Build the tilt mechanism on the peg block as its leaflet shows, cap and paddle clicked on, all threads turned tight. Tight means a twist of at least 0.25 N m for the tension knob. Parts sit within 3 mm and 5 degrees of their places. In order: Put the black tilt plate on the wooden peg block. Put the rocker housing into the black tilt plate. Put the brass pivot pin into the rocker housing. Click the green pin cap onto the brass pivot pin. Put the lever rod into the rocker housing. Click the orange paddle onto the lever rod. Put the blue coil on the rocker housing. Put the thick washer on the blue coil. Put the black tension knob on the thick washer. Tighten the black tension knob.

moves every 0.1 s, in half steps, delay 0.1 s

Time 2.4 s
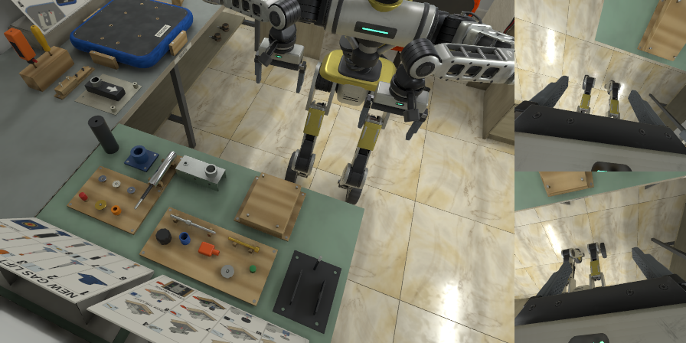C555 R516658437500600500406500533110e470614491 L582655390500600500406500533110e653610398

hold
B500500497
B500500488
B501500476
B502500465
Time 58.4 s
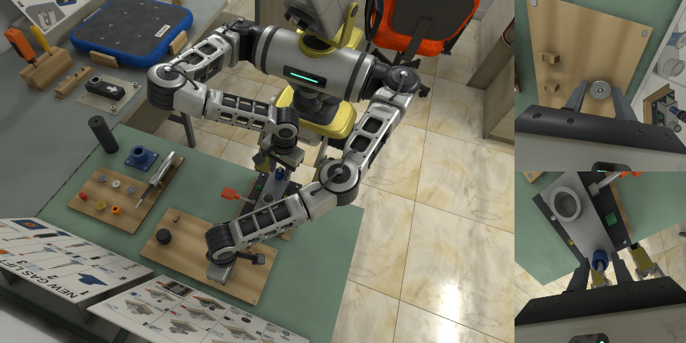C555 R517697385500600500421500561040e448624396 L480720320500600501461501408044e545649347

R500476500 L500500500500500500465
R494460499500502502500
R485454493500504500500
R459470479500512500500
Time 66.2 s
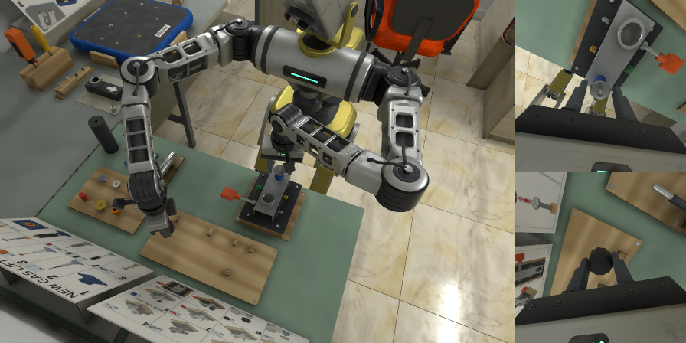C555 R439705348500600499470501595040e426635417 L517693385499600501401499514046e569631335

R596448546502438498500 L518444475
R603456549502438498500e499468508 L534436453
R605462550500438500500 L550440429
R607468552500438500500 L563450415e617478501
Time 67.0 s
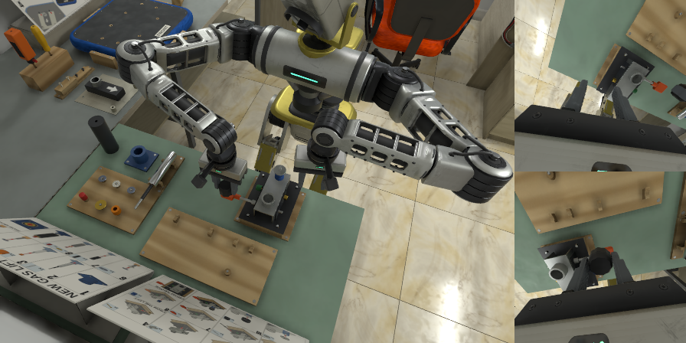C555 R482688369500600500406500533040e428623417 L537672358499600501401499514046e603624336

R609474552500440498500e544478455 L542482440
R605480552500440498500e555476450 L526490466
R603486549500438500500e562486445 L510496486
R588496543500446500500e559496451
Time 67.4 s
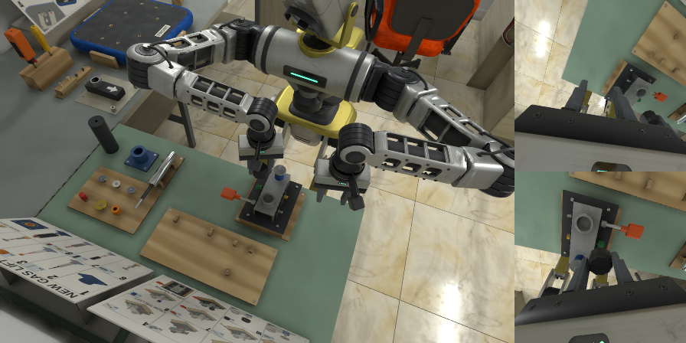C555 R505683380500600499401500488040e437618407 L545669347499600501401499514046e616625340

R564504531502460498500
R538506518502476498500
hold
R504500501
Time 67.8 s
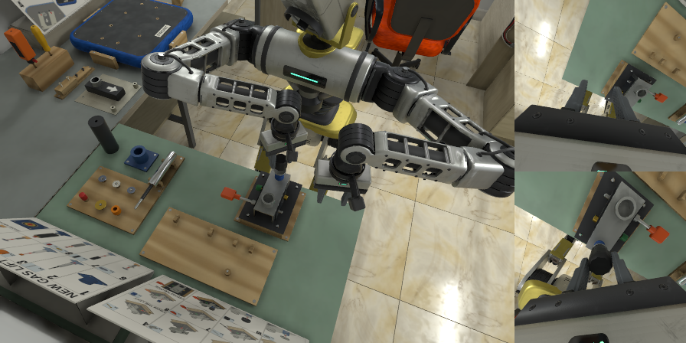C555 R517683386500600500407500462040e447618399 L545669347499600501401499514046e616625340

hold
hold
R498504500
R498508500
R498514500
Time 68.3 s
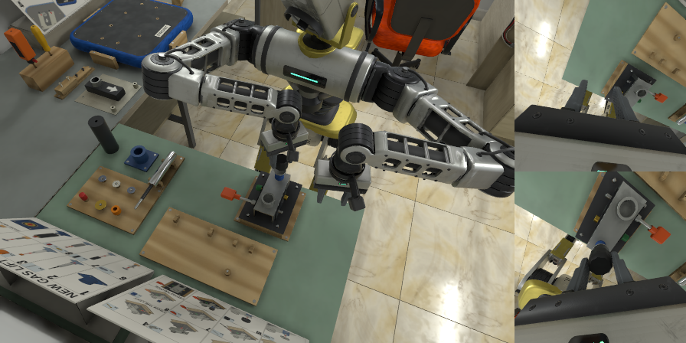C555 R517684386500600500407500463040e447618399 L545669347499600501401499514046e616625340

R500516500
R500518500
R500518500500506500500
R500512498498546500500
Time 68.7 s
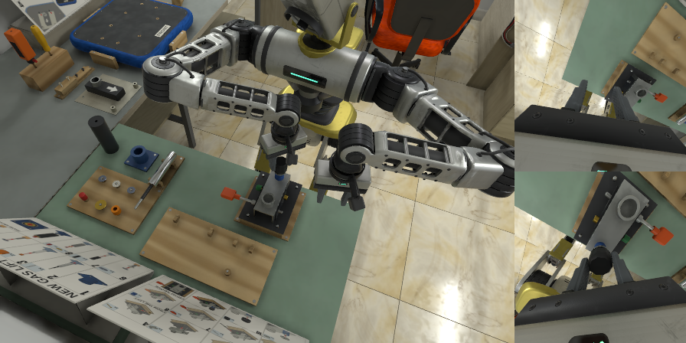C555 R517687385500600500407500463040e447620398 L545669347499600501401499514046e616625340

R500504500500588500500
R500504500500608500500e506484501
R500504500500612500500
R500504500500612500500
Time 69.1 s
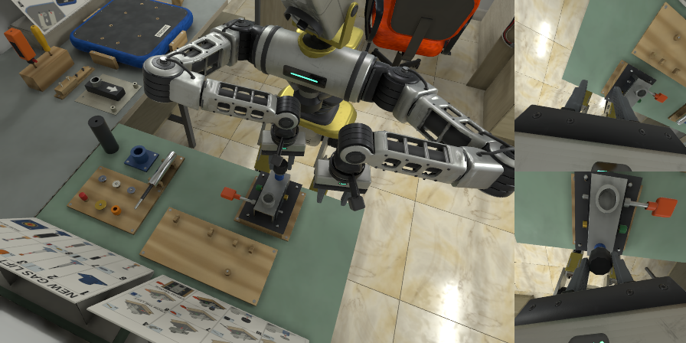C555 R517688385500600500401500514040e448619398 L545669347499600501401499514046e616625340

R500504500500614500500
R500504500500614500500
R502504500500614500500e506484501
R502504500500614500500
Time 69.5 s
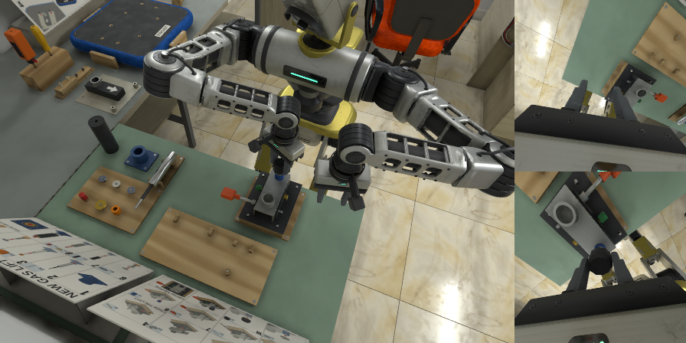C555 R517688385500600500444500583040e448617398 L545669347499600501401499514046e616625340

R502504500500612500500
R502504500500612500500
R502504500500614500500e506478503
R502504500500614500500
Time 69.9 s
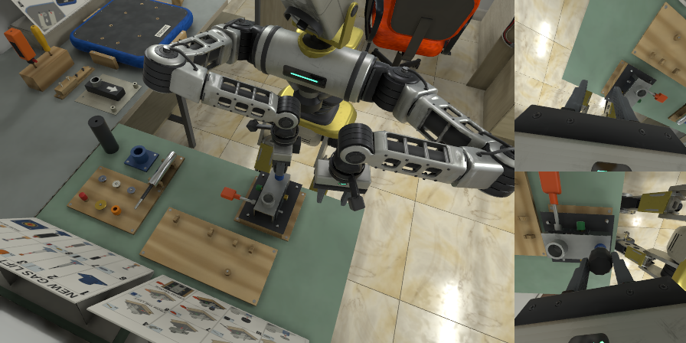C555 R517688385500600500522500597040e449613399 L545669347499600501401499514046e616625340

R502504500500612500500
R502504500500612500500
R502504498500614500500
R500504498500614500500e512476504
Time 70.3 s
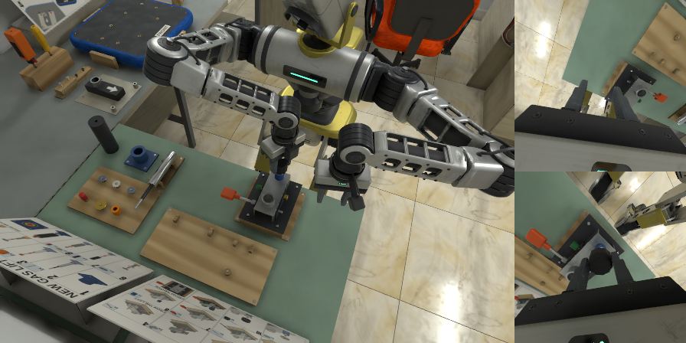C555 R517688385500600500587500550040e451609400 L545669347499600501401499514046e616625340

R500504498500614500500
R500504498500614500500
R500504500500614500500
R500504500500612500500
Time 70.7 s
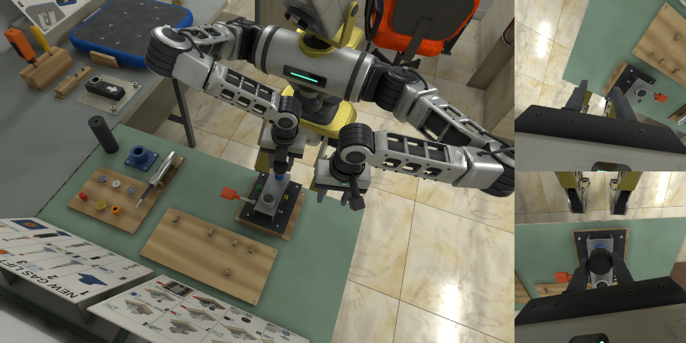C555 R517688385500600500595500469040e453604401 L545669347499600501401499514046e616625340

R500504500500612500500e519470507
R500504500500614500500
R500504500500600500510
R500504500500522500509
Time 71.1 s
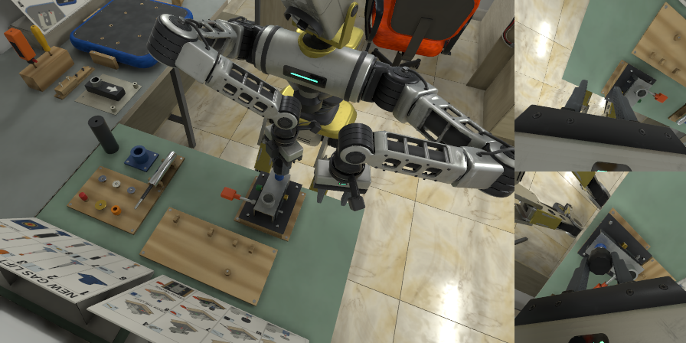C555 R517688385500600500541500409040e457598402 L545669347499600501401499514046e616625340

R500502498500438500500
R500500498500396500500
R500500500500388500500
R500500500500388500500
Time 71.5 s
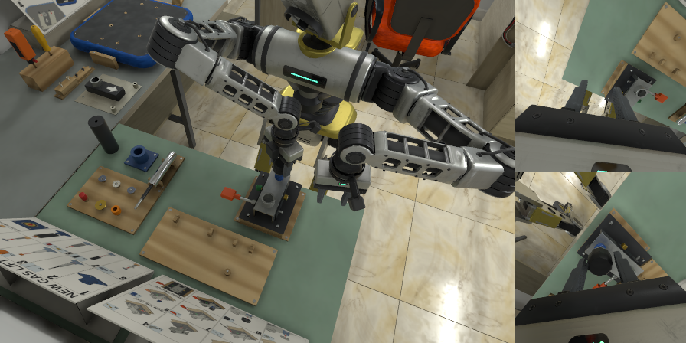C555 R517689385500600500561500421049e455600401 L545669347499600501401499514046e616625340

R500500500498390500500
R500500500500390500500e488518496
R500500500500388500500
R500500500500388500500
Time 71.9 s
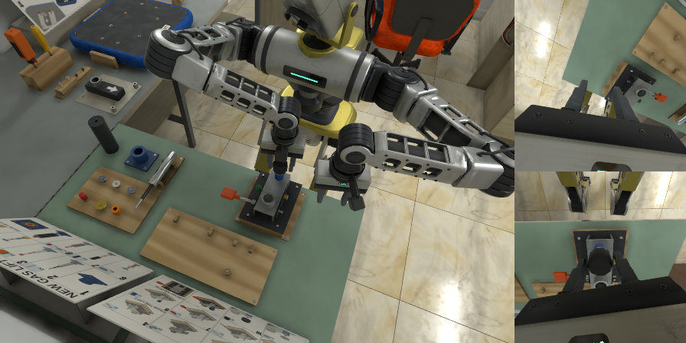C555 R517689385500600500600500492049e452606400 L545669347499600501401499514046e616625340

R500500500500388500500
R500500500500388500500
R500500500500390500500e494516497
R500500500500390500500
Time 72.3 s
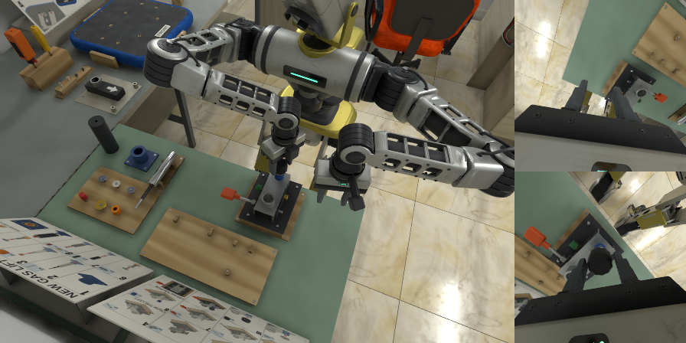C555 R517689385500600500573500568049e450611399 L545669347499600501401499514046e616625340

R500500500500388500500
R500500500500388500500
R500500500500388500500e494512499
R500500500500388500500
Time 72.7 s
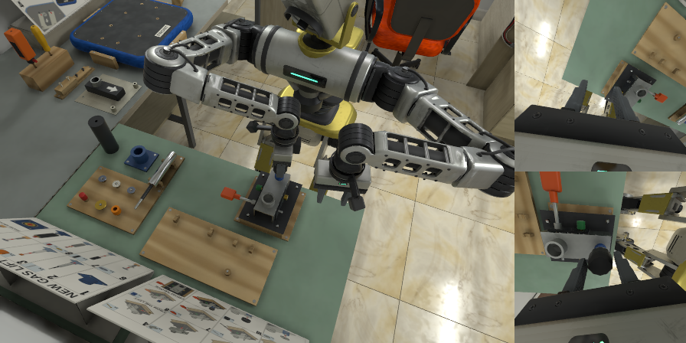C555 R517689385500600500500500600049e449615399 L545669347499600501401499514046e616625340

R500502500500388500500
R500502500500390500500
R500500500500390500500
R500500500500388500500e498508500
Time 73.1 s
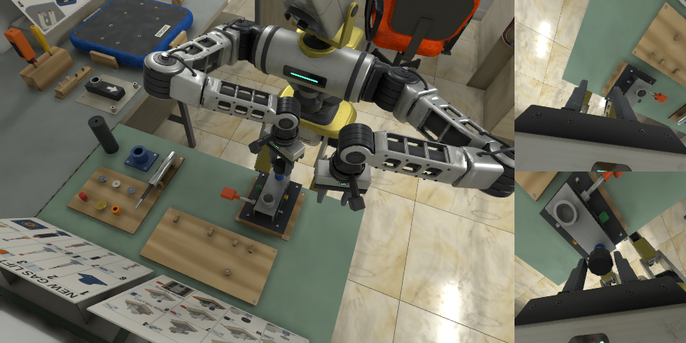C555 R517689385500600500426500567049e448618398 L545669347499600501401499514046e616625340

R500500500500388500500
R500500500500388500500
R500500500500388500500
R500500500500388500500
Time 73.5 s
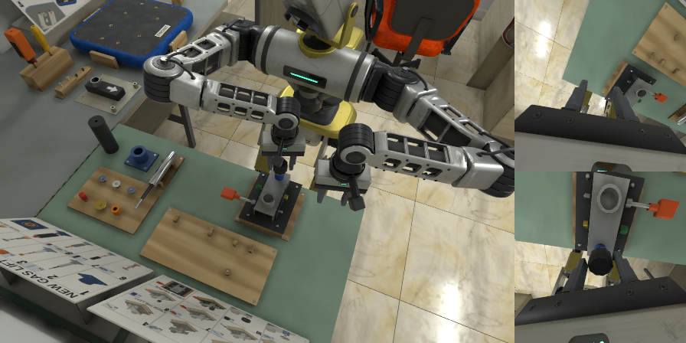C555 R517689385500600500400500491049e447620398 L545669347499600501401499514046e616625340

R500500500500388500500e502504498
R500500500500390500500
R500500500498396500500
R500500500498434500500
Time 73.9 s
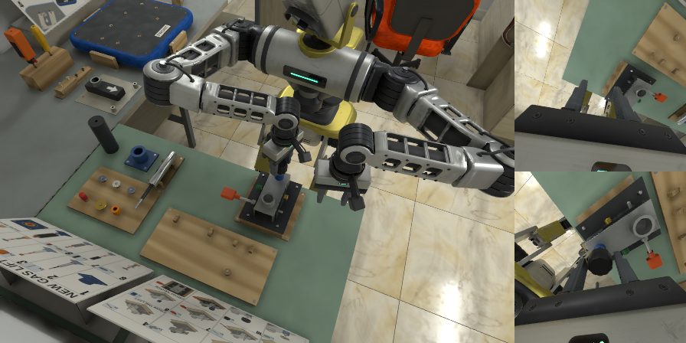C555 R517689385500600500439500421049e447622398 L545669347499600501401499514046e616625340

R500500500500476502500
hold
hold
R500500500500546500460
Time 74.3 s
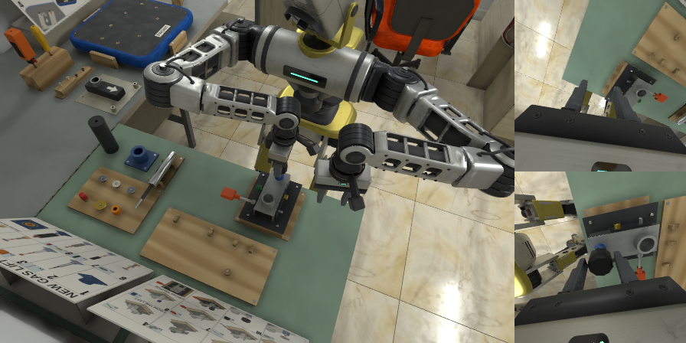C555 R517689385500600500465500406049e447623397 L545669347499600501401499514046e616625340

R500500500500592500460
R500500500500610500460
R500500500500612500500e500486502
R500500500500612500460
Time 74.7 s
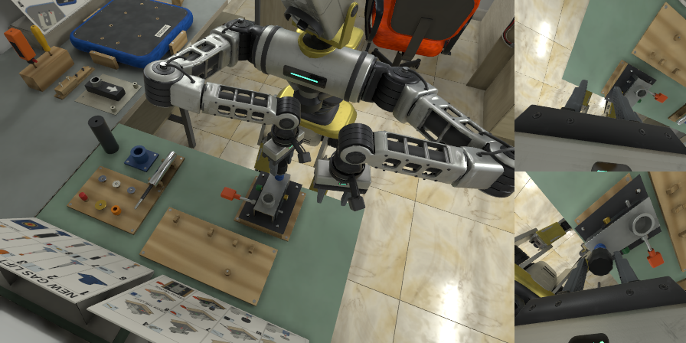C555 R517689385500600500422500437044e447623398 L545669347499600501401499514046e616625340

R500500500500610500490
R500500500500610500490
R500500500500612500490e502484502
R500500500500612500500
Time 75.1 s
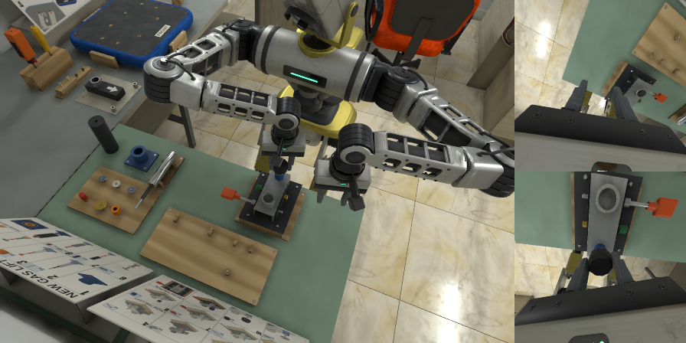C555 R517689385500600500401500514041e448620398 L545669347499600501401499514046e616625340

R500500500500612500500
R502500500498612500500
R502500500500612500500e504482503
R502500500500612500500
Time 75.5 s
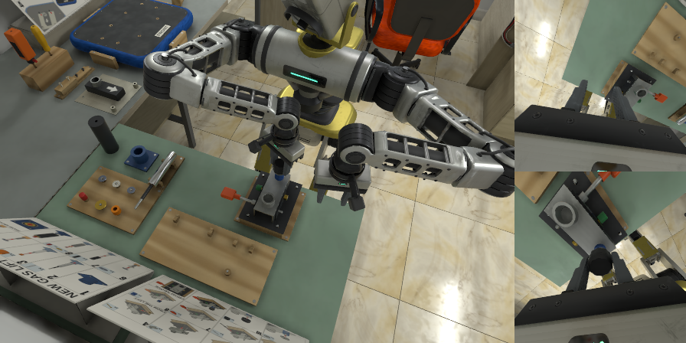C555 R517689385500600500444500583041e448617398 L545669347499600501401499514046e616625340

R502500500498610500500
R502500500498610500500
R502500500500612500500e506480503
R502500498500612500500
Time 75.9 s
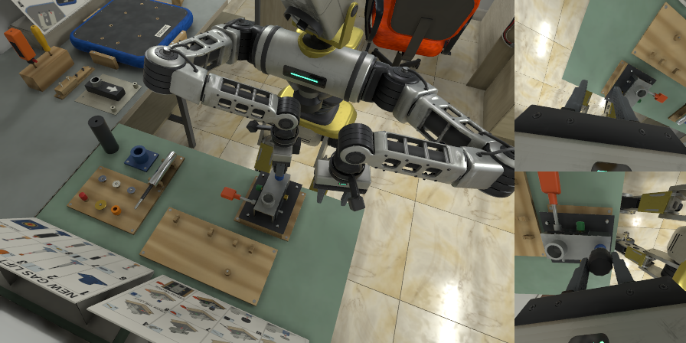C555 R517689385500600500522500597041e449614399 L545669347499600501401499514046e616625340

R502500498500612500500
R500500498498612500500
R500500498498612500500
R500500498500612500500e512476504
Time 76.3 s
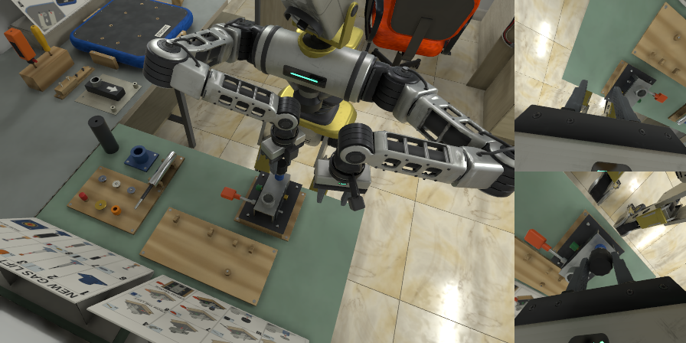C555 R517689386500600500587500549041e451610399 L545669347499600501401499514046e616625340

R500500498500610500500
R500500498500610500500
R500500498500612500500
R500500498500612500500
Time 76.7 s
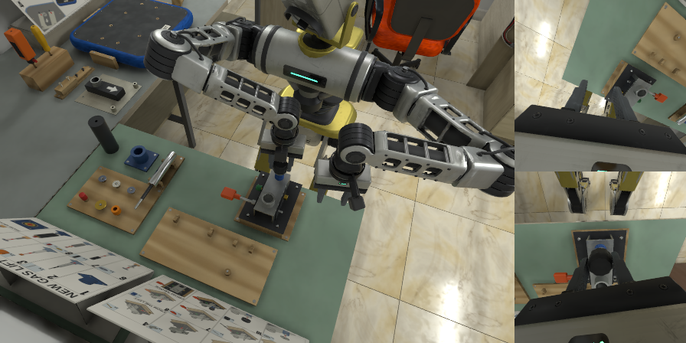C555 R517689386500600500595500470041e453605400 L545669347499600501401499514046e616625340

R500500498500612500500e517470507
R500500498500612500500
R500500498500596500510
R500500500500520500509
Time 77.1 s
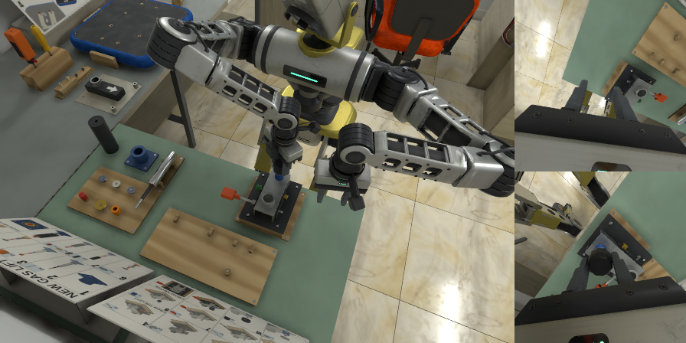C555 R517689385500600500542500409041e456599402 L545669347499600501401499514046e616625340

R500500500500438500500
R500500500500396500500
R500500500500388500500
R500500500500388500500
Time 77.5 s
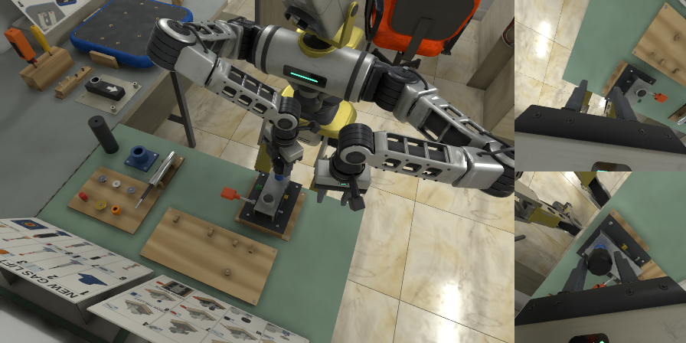C555 R517689385500600500562500422050e455601401 L545669347499600501401499514046e616625340

R500500500500388500500
R498502500500388500500
R500500500500388500500e492516497
R500500500498390500500
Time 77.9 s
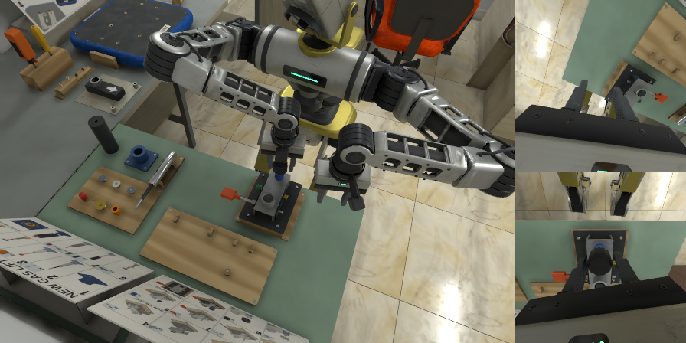C555 R517689385500600500600500493050e452607400 L545669347499600501401499514046e616625340

R500500500498390500500
R500500502500388500500
R500500500500388500500
R500500500500388500500
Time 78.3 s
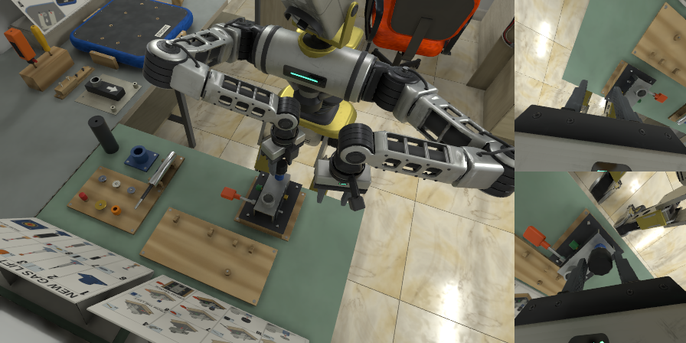C555 R517689385500600500573500569050e450611399 L545669347499600501401499514046e616625340

R500500500500388500500e494512499
R500500500500388500500
R500500500500390500500
R500500500500390500500
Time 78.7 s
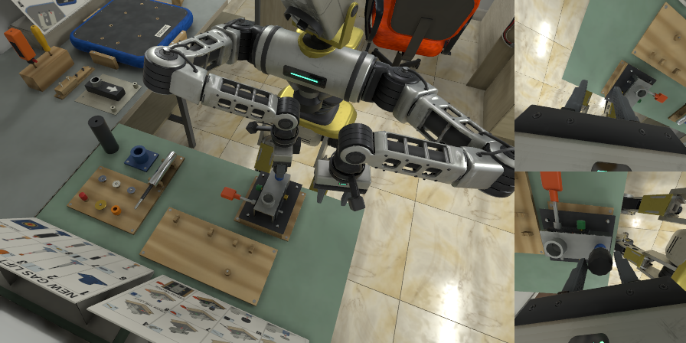C555 R517689385500600500498500600050e449615399 L545669347499600501401499514046e616625340

R500500500500388500500
R500500500500388500500e500508498
R500502500500388500500
R500500500498388500500
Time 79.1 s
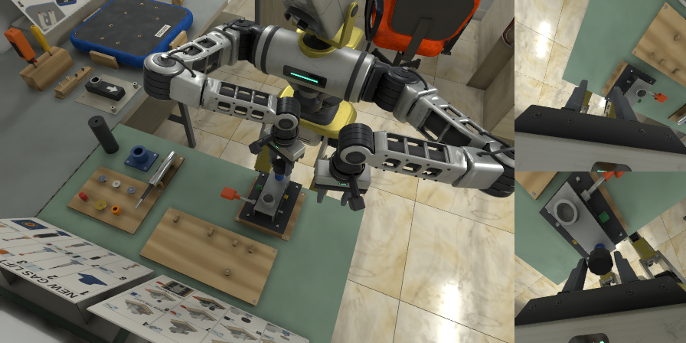C555 R517689385500600500425500566050e448618398 L545669347499600501401499514046e616625340

R500500500500388500500
R500500500500388500500
R500500500500390500500e502508498
R500500500500390500500
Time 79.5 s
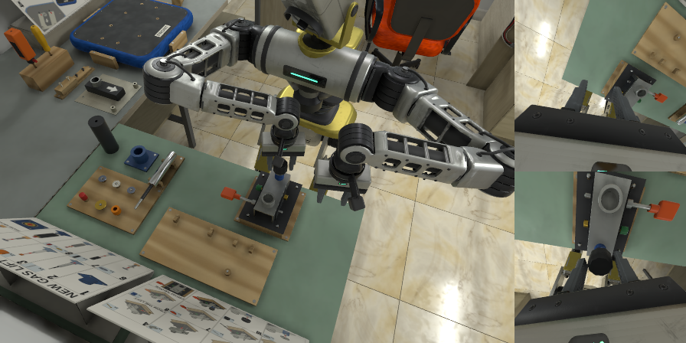C555 R517689385500600500401500489050e447621398 L545669347499600501401499514046e616625340

R500500500500388500500
R500500500500388500500
R500500500498396500500
R500500500498434500500
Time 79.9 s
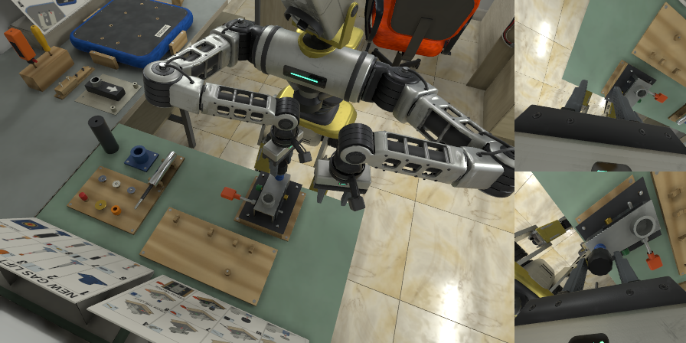C555 R517689385500600500440501420050e447624398 L545669347499600501401499514046e616625340

R500500500500476500500
hold
hold
R500502500500546500460e504488501
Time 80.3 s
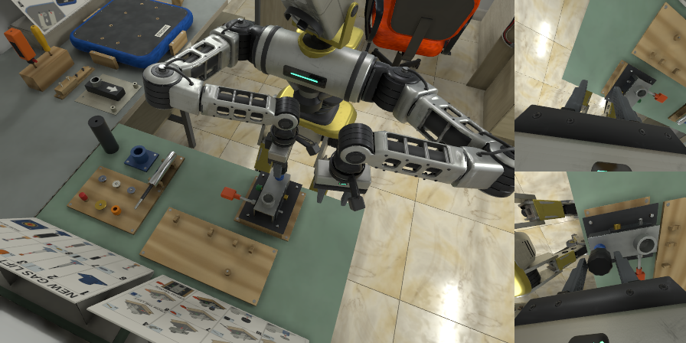C555 R517689385501600500466500406050e446625398 L545669347499600501401499514046e616625340

R500502500500592500460
R500500500500610500460
R500500500500612500490
R500500500500612500490
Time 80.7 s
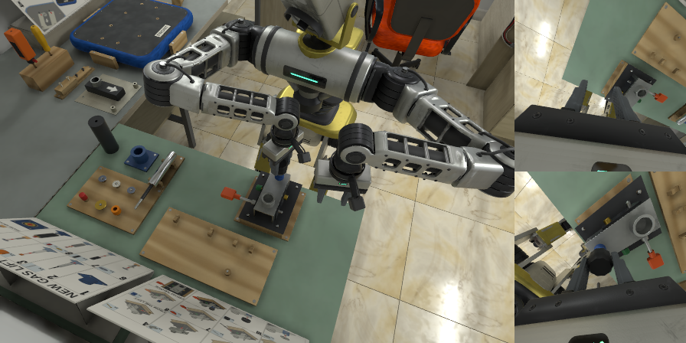C555 R517689385500600500423500436041e447623398 L545669347499600501401499514046e616625340

R500500500500612500490e504484501
R500500500500612500500
R500500500502612500500
R500500500500612500500
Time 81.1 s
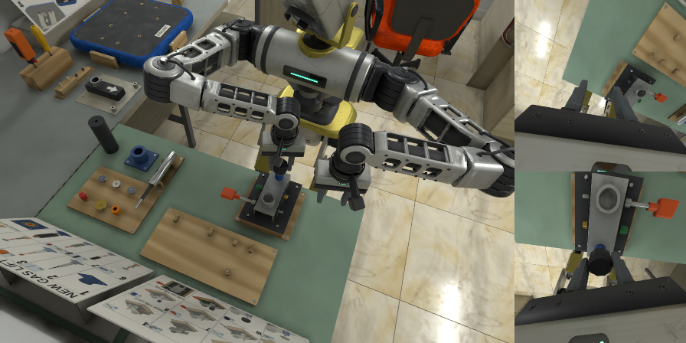C555 R517689385500600499401500514041e448620398 L545669347499600501401499514046e616625340

R500500500500612500500e502484502
R500500500500612500500
R502500500500612500500
R502500500500612498500
